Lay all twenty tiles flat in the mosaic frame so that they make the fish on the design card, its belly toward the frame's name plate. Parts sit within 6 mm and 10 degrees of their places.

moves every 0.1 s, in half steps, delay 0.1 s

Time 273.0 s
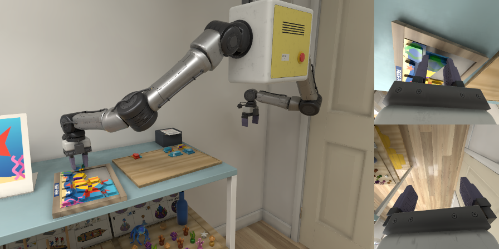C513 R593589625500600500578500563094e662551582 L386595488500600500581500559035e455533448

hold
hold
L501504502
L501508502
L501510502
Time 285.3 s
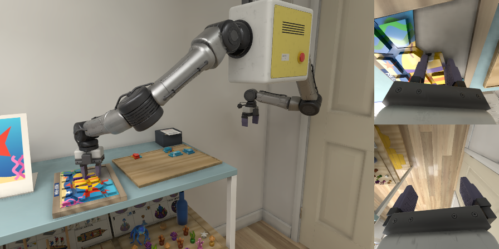C513 R593589624500600500578500563094e662551582 L402601476500600500600500510039e462527428

L504456505
L515458526501492502500
L530476553501484502497
L547490580503478500500
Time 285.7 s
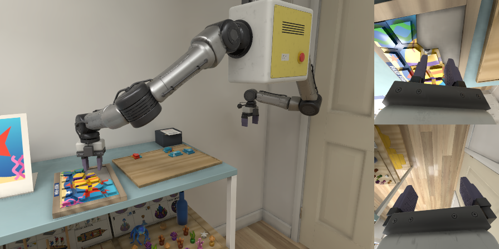C513 R592589624500600500578500563094e662551582 L404593480499600500599501514039e461524426

L556496595503474500500
L560498603504472502500e516554545
L558500604505470504500
L560502603504470502500
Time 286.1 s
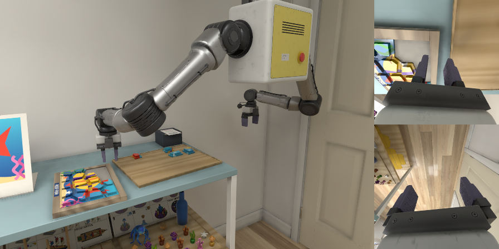C513 R593589624500600500578500563094e662551582 L414592498498600502595501530036e463533432

L558500601504472502500
L558500601504472502500
L559502598503472500500
L548504581502476499500
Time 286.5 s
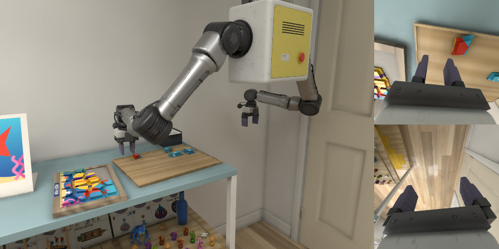C513 R593589624500600500578500563094e662551582 L426592520495600504586502551036e467544446

L533506558502484499500
L516512528502492499500
L504516509
L500514500
